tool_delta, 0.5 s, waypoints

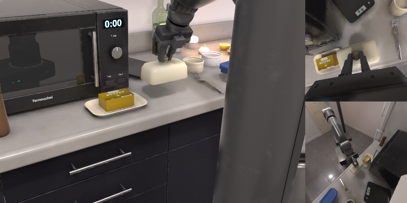R 46 325 1068, -22 88 41, 88 0 48, 22. Camera 471, 1 42 91, 100 -2 0

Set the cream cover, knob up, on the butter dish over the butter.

R474323489500500500493
